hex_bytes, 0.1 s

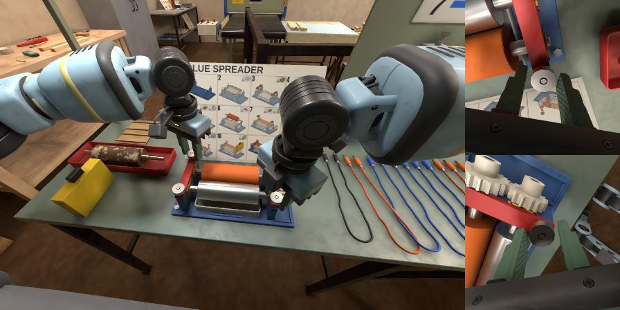R 96 322 187, 0 100 1, 54 1 -84, 35. L -110 322 322, -1 100 0, -85 -1 53, 35. Base. Head 6 46. Camera 428, 0 72 70, 100 0 0

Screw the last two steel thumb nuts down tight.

8037FC7FF7FA804553AF48008008007FF7F7554AF1800800800800800
